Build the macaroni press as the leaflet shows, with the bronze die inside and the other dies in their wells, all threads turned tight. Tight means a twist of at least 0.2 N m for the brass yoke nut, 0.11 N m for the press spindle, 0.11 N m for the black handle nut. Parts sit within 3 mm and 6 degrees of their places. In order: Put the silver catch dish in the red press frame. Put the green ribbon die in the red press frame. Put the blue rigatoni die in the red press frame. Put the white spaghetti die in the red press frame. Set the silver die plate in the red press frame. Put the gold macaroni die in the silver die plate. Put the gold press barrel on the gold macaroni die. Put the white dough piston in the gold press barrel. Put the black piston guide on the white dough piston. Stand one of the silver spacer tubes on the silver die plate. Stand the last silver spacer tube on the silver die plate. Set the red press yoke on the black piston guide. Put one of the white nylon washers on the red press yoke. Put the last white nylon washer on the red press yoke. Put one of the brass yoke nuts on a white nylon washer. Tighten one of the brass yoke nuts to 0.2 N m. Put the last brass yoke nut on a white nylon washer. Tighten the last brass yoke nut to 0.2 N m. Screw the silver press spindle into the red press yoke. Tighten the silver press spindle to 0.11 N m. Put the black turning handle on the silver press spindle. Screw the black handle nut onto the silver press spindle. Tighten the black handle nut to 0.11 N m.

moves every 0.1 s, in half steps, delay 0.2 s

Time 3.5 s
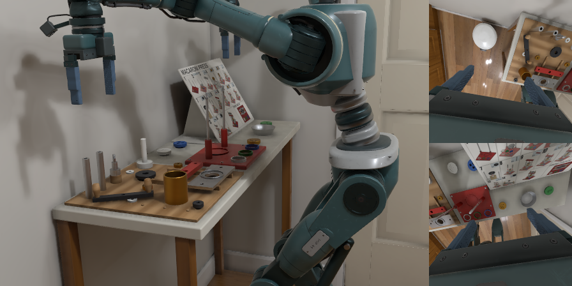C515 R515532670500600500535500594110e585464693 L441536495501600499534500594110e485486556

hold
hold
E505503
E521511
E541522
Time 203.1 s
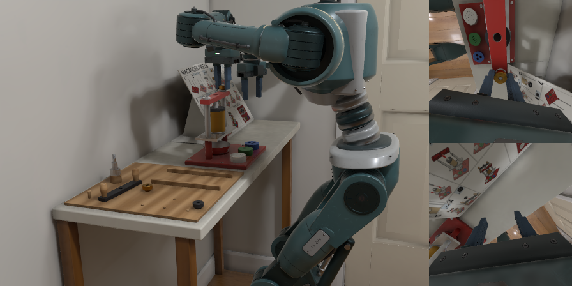C515 R533574696500600501575499566059e606515713 L505557645499600499428499569027e487506572

hold
L500500500500534500500
L500500500500562500500
L500500500500544500500
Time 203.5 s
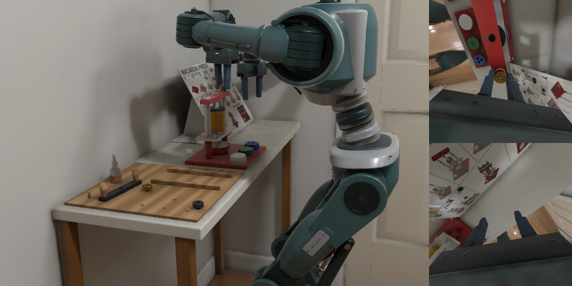C515 R533574696500600501575499566059e606515713 L505557645499600499438500579026e487506572

L500500500500514500500
hold
hold
L500500500500464500513
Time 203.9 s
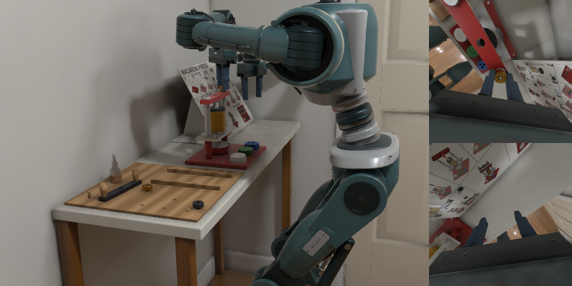C515 R533574696500600501575499566059e606515713 L505557645499600500455500589024e487506572

L500500500500428500500
L500500500500414500500
L500500500500412500500
L500500500500414500500
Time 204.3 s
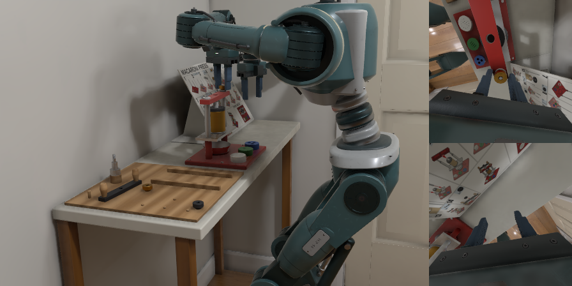C515 R533574696500600501575499566059e606515713 L505557645499600499421499561037e487505572

L500500500500420500500
L500500500500450500500
hold
hold
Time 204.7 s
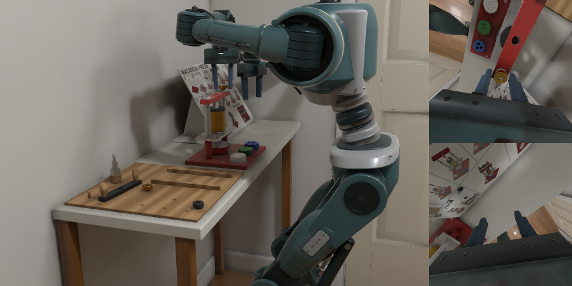C515 R533574696500600501575499566059e606515713 L505557645499600499401499511037e487504572

hold
L500488500
L499474498
L495468493500496500500
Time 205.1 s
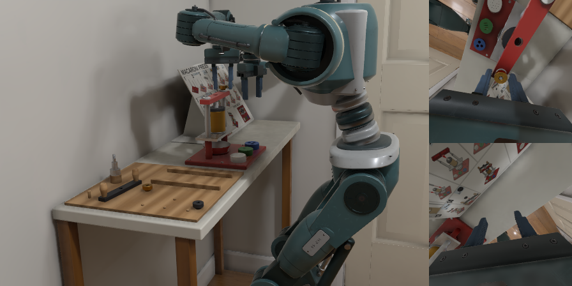C515 R533574696500600501575499566059e606515713 L505556645499600499401499510037e488504572

L487468483500490500500
L475470460500480500500
L462474437500472500507e467492440
L452482422500468500500
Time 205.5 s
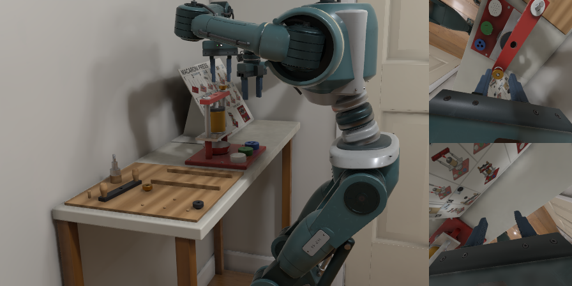C515 R533574696500600501575499566059e606515713 L502549640499600499400499502037e485500568

L449492414500466500500
L450502412498464501500
L452510411498464501500
L454518410500464500500
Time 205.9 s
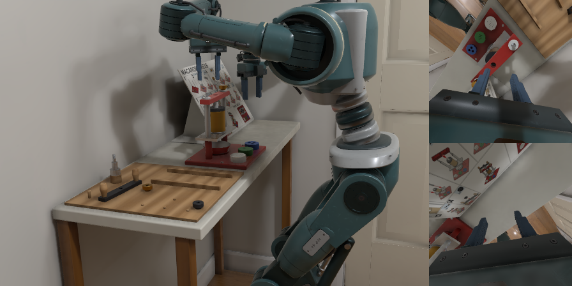C515 R533574696500600501575499566059e606515713 L492546622498600500403498476044e478500549

L454524410500464500500
L455532412499462498500
L458536415499464498500
L458540415498464501500
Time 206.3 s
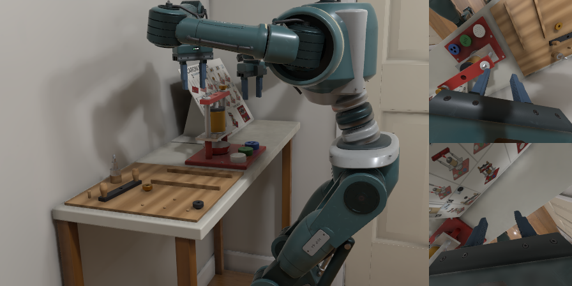C515 R533574696500600501575499566059e606515713 L482552602499600500414499450044e474503527

L459544417498464501500
L459550419500464500500
L462552420500464500500
L463556422500464500500
